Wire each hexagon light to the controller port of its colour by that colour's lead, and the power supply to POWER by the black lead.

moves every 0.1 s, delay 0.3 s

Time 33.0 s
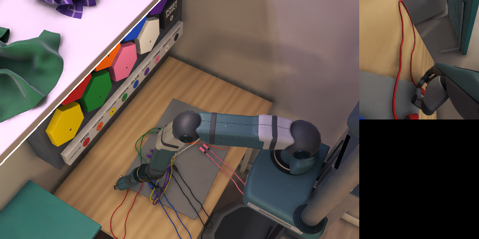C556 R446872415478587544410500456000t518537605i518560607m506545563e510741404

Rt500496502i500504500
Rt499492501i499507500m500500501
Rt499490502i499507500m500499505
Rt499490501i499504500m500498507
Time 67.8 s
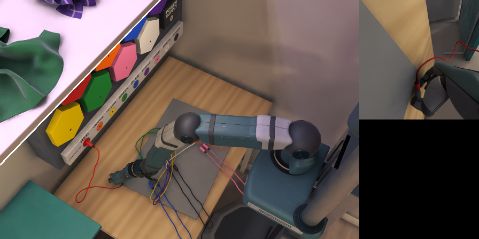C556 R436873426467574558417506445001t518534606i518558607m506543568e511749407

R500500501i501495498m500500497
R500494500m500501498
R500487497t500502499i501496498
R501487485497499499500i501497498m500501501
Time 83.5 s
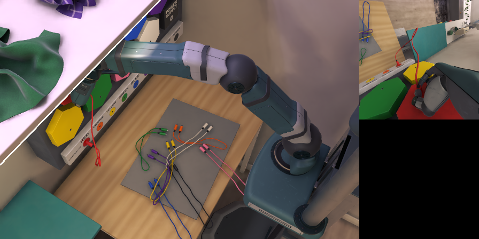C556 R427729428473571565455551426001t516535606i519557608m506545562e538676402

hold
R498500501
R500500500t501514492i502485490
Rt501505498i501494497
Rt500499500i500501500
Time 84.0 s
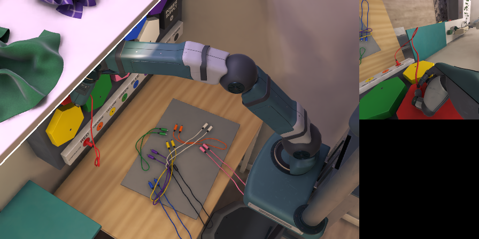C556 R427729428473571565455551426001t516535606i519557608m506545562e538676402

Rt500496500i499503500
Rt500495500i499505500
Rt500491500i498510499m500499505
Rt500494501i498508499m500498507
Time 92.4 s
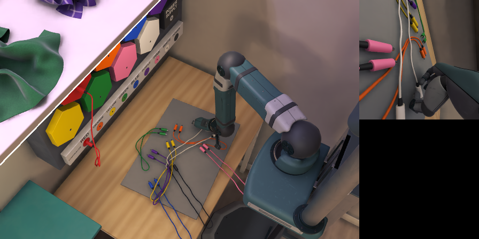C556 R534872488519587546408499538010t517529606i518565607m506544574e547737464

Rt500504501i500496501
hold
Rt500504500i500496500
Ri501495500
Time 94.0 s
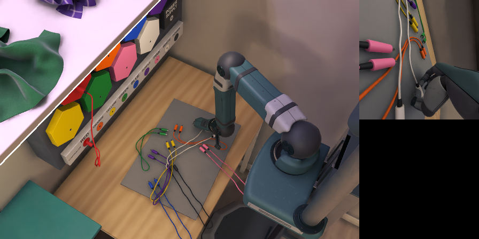C556 R533872488519587546408499538002t517534606i518559607m507544570e546737464

R500462501500499499500t502512494i502490494m500500497
R501455503501496496500t501508496i501493496m500500497
R503453506502493492500t501509495i502492495m500500497
R505456510503488486500t501511494i502490494
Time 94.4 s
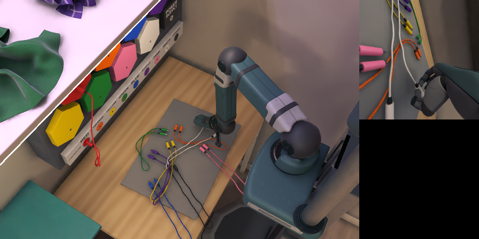C556 R534864488519587546408500538001t518535606i519557607m507544568e547731463

R507460514504483481500t501513493i502488493m500501498
R508461516504480479500t502515492i502486491
R508462516504479479500t502514493i502487492m500501499
R508463516503478480500t502514492i501486491m500501499
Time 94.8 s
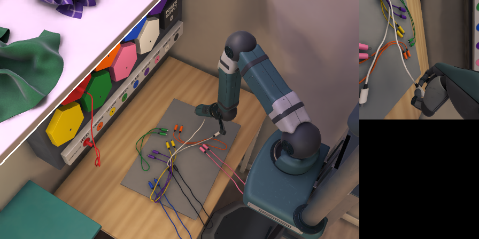C556 R535847491524583551405510528000t518535605i519557607m507544564e550710460

R508462516503478480500t502513493i501487492
R508462517502478481500t502514492i502486491
R509463517502478481500t503516491i501485489
R509463517501477482500i501484489
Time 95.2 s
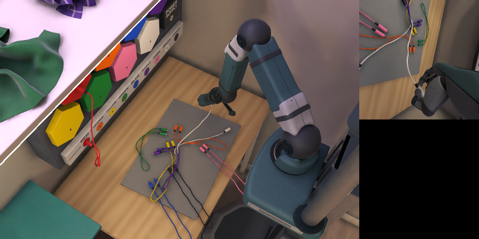C556 R538828499529569566409542496001t517536605i520557607m507545563e556693454

R508463516501477483500t503515492i502485490
R505463518500476484500t503516491i503485490
R499466522500477485500t502512494i502488493m500500499
R485474527500479488500t501509495i501490494
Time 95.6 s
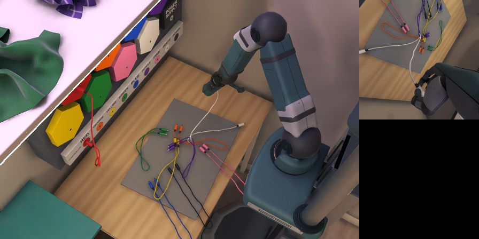C556 R541813505524561576427562473001t518536605i519557607m507545563e564680446

R470482531500482491500t501506497i502493496
R460492531500487495500t501507497i502492496
R455499530500492498500t501510495i502491494m500500501
R453503529500494499500t501512494i501489493
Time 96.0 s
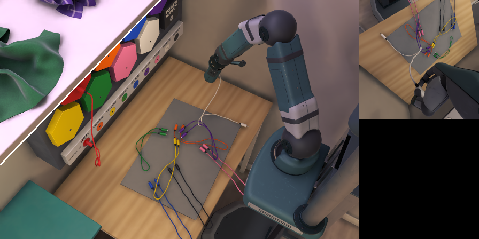C556 R536798516507557582457576451001t518535605i518557607m507545562e568674442

R452504527500495500500t502514493i502487492
R452504527501496500500t502515492i503486491
R454503526501496500500t502517490i504484489
R461502521501497500500
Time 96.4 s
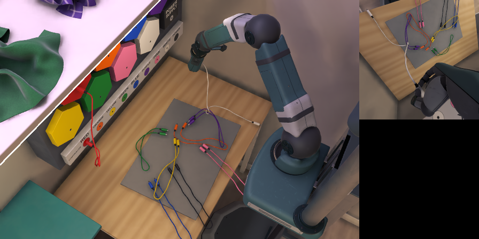C556 R517798529499557582466577446001t518535605i518557607m507545563e560683447

R471502516501498500500t502518490i504482489
R484501508
R494500502501499500500t502517492i504484490
Rt501515492i503485490
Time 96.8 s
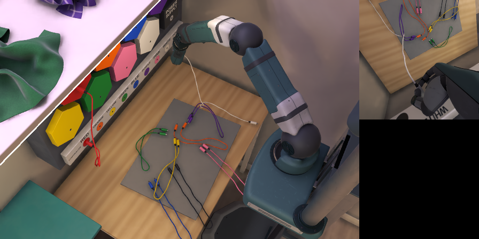C556 R499799539494557582469577444001t518536605i519557607m507545563e551696453

Rt501511495i503489493m500500499
Rt501508497i502491495
hold
hold
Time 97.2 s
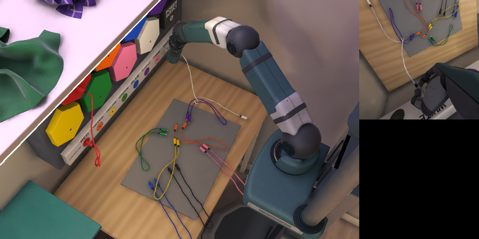C556 R496799540493557582470577444000t518536606i519557608m507545563e549699454

hold
hold
hold
hold
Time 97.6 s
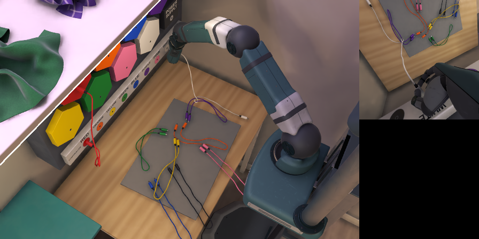C556 R496799540493557582470577444001t518535606i520557608m507545562e549699454

hold
R498499501499500499500
R496499501499499499500
R497499501
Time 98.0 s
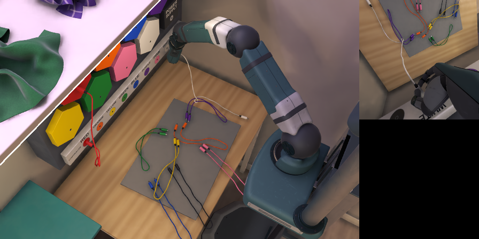C556 R496799540493557582470577444001t518535607i519557608m507545562e549699454

R498499501
R498500501
R498501502
R498500502
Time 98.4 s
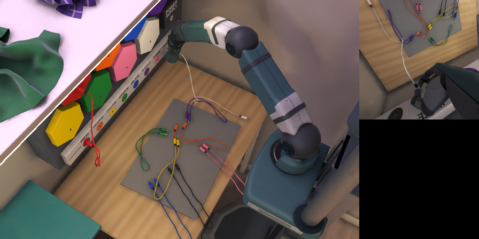C556 R495799541493558582471577443001t518535607i519557608m507545562e549700454

R498499502
R498500501
R498501501t501509495i501490493m500500501
R498501501t502512494i502488492
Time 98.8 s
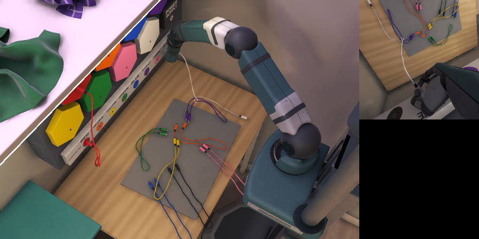C556 R494799541493558581471577443001t518535607i519557608m507545562e548701454

R498499501t502513493i503487491
R497497500t501515492i503485490
R497496499500500500500t502517491i504484489
R496495499t502519489i504482487
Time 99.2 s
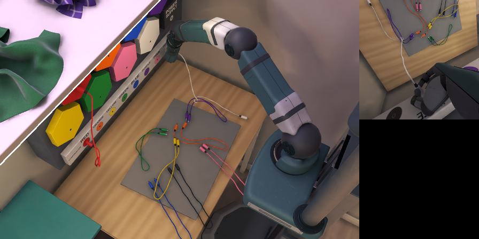C556 R494799541493558581471577443001t519535606i518557608m507545562e548702454

R495495499
R496496499500500500500t501518489
hold
hold
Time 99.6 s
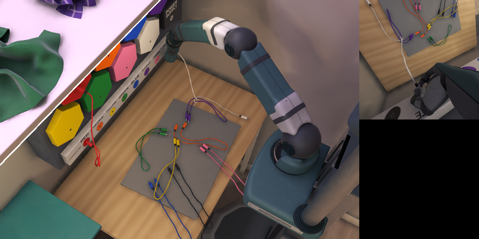C556 R493799541493558581471577443001t519536606i518557608m507545563e548701454

hold
hold
R498496500500499499500
R497496500499497498500
R496496500499497497500
